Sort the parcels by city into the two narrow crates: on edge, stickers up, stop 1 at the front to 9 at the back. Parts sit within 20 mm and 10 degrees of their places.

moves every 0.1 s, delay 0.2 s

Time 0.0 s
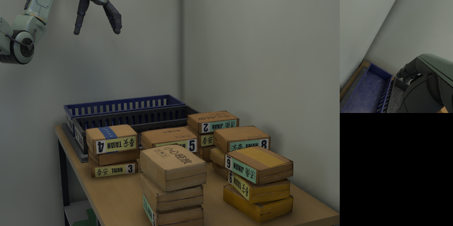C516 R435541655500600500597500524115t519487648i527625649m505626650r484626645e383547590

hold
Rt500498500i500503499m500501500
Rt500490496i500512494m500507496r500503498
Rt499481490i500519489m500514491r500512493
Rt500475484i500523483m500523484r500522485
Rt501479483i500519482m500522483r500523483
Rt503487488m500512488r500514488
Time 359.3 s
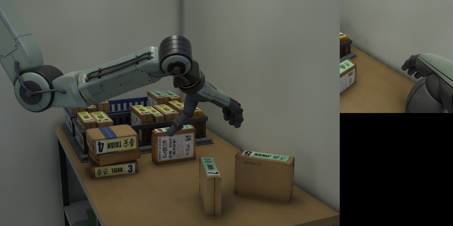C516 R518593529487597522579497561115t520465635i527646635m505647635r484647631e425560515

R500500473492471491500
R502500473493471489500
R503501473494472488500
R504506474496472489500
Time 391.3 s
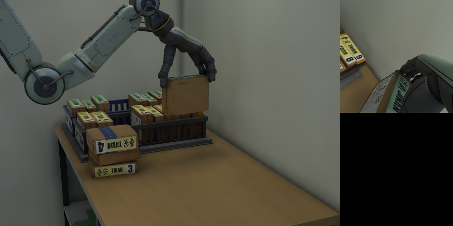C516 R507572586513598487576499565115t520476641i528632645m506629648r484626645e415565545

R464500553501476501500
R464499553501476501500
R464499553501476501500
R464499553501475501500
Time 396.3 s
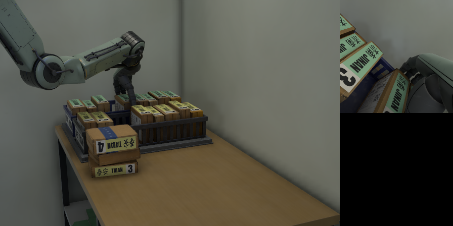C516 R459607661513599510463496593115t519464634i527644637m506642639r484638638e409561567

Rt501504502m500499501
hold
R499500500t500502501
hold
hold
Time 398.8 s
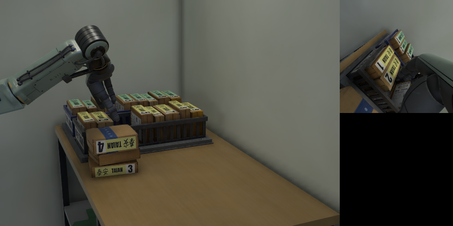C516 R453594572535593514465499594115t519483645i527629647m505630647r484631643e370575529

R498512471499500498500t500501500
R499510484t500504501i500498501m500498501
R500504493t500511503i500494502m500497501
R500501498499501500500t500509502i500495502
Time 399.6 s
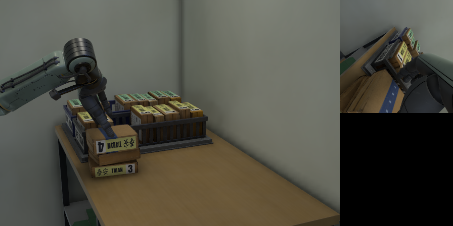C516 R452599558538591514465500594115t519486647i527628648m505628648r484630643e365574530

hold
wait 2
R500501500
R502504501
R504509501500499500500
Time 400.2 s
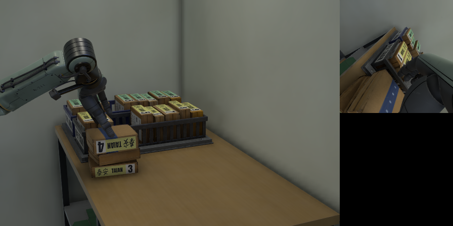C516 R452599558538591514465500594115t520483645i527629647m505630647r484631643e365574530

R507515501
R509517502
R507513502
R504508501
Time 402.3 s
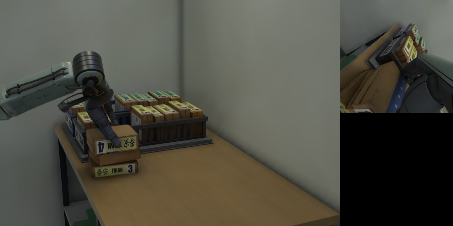C516 R456607559538591515464500593111t519491649i527625649m505618650r484617645e367574530

hold
R500501500500500500500m500494500r500497500
Rt502519505m500495500r500498500
hold
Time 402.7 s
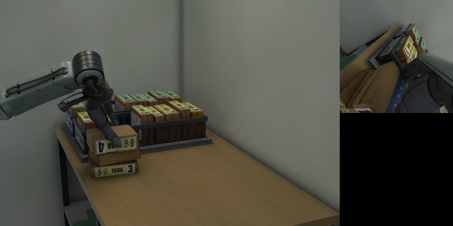C516 R456607559538591514464501593114t518489647i527627649m505617650r484617646e367574530

hold
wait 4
Rt500508502i500495502m500497500
Rt501500500i500499500m500499500r500499500
Rt500499500i500501500m500501500r500501500
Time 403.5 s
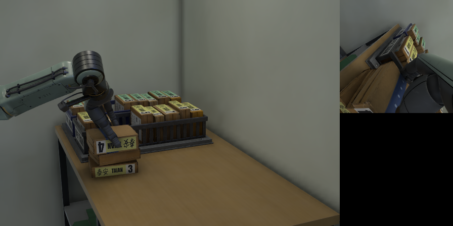C516 R456607559538591514464501593113t519490648i527627648m505617650r484617645e367574530

hold
Rt500501500i500503499m500502500r500502500
Rt500502501i500505498m500502500r500502500
Rt501500500i500503498m500503500r500503500
Ri500502498
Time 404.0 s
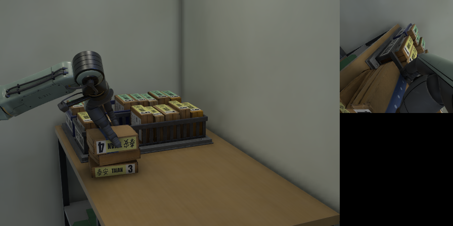C516 R456607559538591514464500593115t519486647i527629648m505618650r484618645e367574530

Rt501500499i500505497
Ri501506497
Ri501507496
Rt501502500i501506496
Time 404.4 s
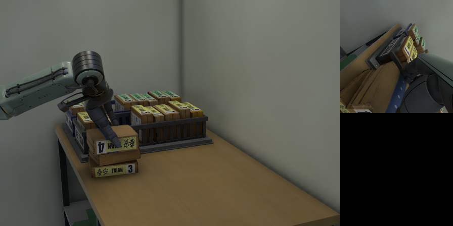C516 R456607559538591514464501593115t519483645i526631647m505621650r484620646e367574530

Ri501506496
Rt501501500i501506495
Rt501501500i501508494
Rt501500500i500498500
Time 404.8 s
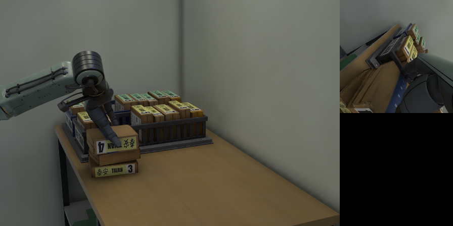C516 R456607559538591514464501593115t519482644i527636645m505621650r484620646e367574530

Ri499493504
Rt502501500i499490506
R500500500
R501499497t501502500i500496502m500501500r500501500
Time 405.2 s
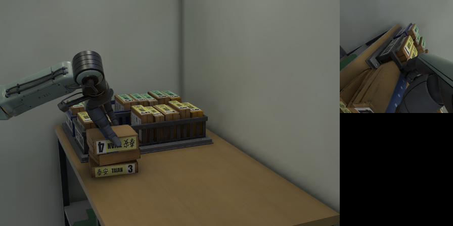C516 R456607559538591514464501593115t519481643i527633645m505621650r484620646e367574530

R501498496t500504502i500497501m500504500r500504500
Rt499505503r500504500
R500499499i500498501
Rt500498499m500498500r500498500
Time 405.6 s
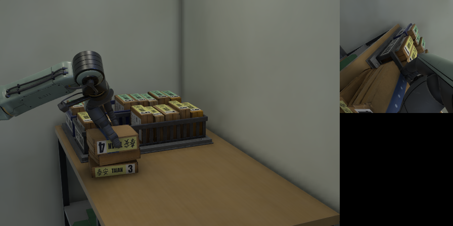C516 R456606558538591514464500593115t520485646i527628648m505623650r484623646e367574530

Rt500500501m500495500r500496500
Rt500502501i500499500r500496500
Rm500495500r500496500
Rt500503501m500495500r500495500
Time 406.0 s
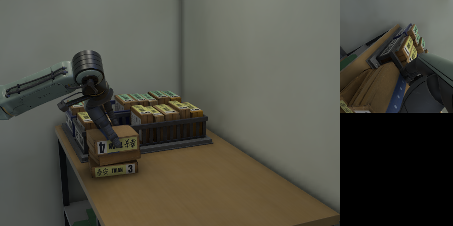C516 R456606558538591514464500593115t520487647i527627648m505620650r484621646e367574530

Rt500503501m500495500
Rm500495500r500495500
Rt500504501m500495500r500495500
Rt500508502i500497501m500499500r500499500
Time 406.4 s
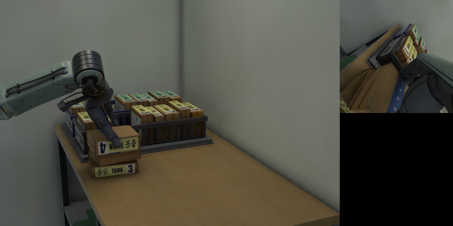C516 R456606558538591514464500593113t519488648i527625649m505615650r484615645e367574530

Rt500514503i500494502m500499500r500499500
Rt500520504i500491503m500497500
Rm500495500r500497500
hold
Rm500494500r500496501
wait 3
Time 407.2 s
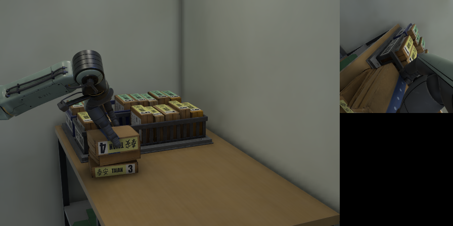C516 R456606558538591514464501593106t520492649i527621650m505615650r484615646e367574530

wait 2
R501496500
R503492501
R514489503500497500500
R526488505500494500500
R540491508500492500500
R551497510500490500500t498516503r500498500
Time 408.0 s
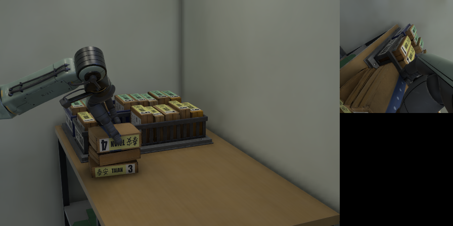C516 R462602559537591516460501592106t521493649i527622650m505615650r484614646e376575529

R555499511500488500500
R554499511500488500500
R551499510500489499500
R547501509500490499500
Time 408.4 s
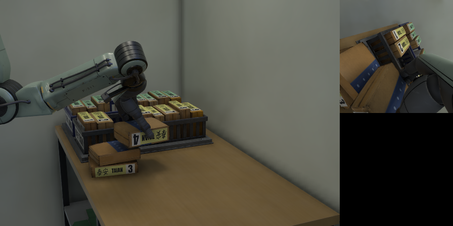C516 R482602564534592521446500584107t520492649i527622650m505615650r484615646e404570529

R535509506500493499500
R519520504500497499500
R507530501500499499500
R501536500t498514502r500497500
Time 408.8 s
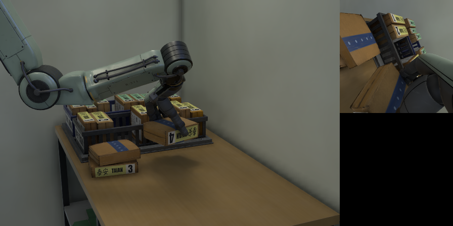C516 R501606568531592526435500576106t520493649i527621650m505615650r484614646e421563531

R499532499
R499521499m500493500r500499500
R499510499r500501500
hold
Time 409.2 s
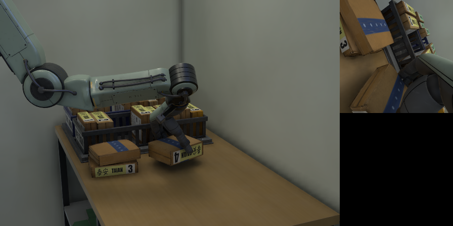C516 R501619568531592526435501576104t519495649i527621650m505615650r484613646e421563531

R499500500
hold
hold
R500501499
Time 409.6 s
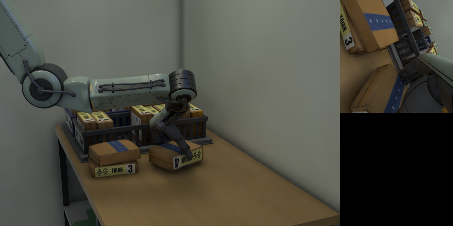C516 R501621568532591526435501576104t519495649i527621650m505615650r484614646e421563531

R500503499500500501500
R500503498
R501504498499500501500t500511502i500495501r500499500
Rt500505501i500498501m500497500
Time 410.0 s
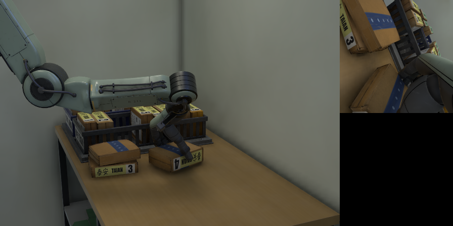C516 R501622568531592526435500576104t519495649i527621650m505615650r484614646e421563530

R500500500500500501500t499500500i500501500m500501500r500501500
R500499500t500499500
Ri500501500m500501500r500502500
R500498500t500501500m500501500
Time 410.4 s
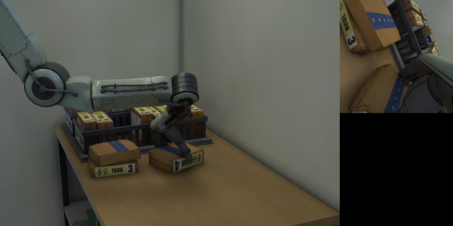C516 R501622568529592525435500576109t519491649i527623650m505617650r484614646e422563530

Rt500501500i500501499m500502500r500503500
Rt500496499i500509496m500507500r500507500
Rt500487496i500511495m500513498r500512499
Rt500491496i500507496r500513497
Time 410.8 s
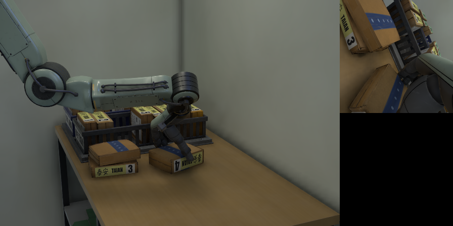C516 R501622568529592525435500576112t519491648i527625649m505620650r484618646e422563530

Rt500494497i500501499m500506498
R500499500t501500499i500498501
R500495500
R500490500
